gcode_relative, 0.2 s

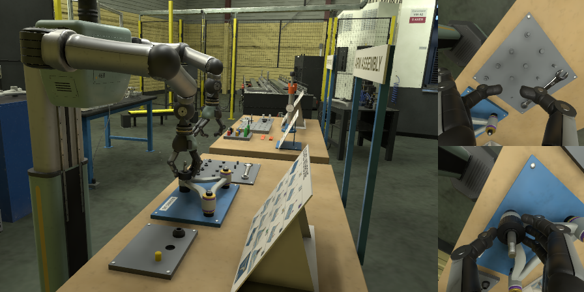R 377 90 81, 2 -1 -100, 73 68 1, 48, tips 0 -33 145, 23 26 146, 0 33 147, -23 26 145. L 372 414 149, -1 0 -100, 72 70 -1, 27, tips 0 23 129, 23 -101 131, 0 -21 130, -23 -102 129. Base. Camera 857 -1073 499, -28 93 -24, 96 29 3

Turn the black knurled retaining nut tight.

T1 G91 G1 X0.0 Y0.0 Z0.0 A0.0 B0.1 C0.3 S49.6
T1 M100 (thumb) 0.0 -2.3 0.2
T1 M100 (index) 0.0 1.2 0.3
T1 M100 (middle) 0.0 1.0 0.2
T1 M100 (ring) 0.0 1.1 0.3
T2 G91 G1 X0.0 Y0.0 Z0.0 A0.0 B0.0 C0.0 S26.6
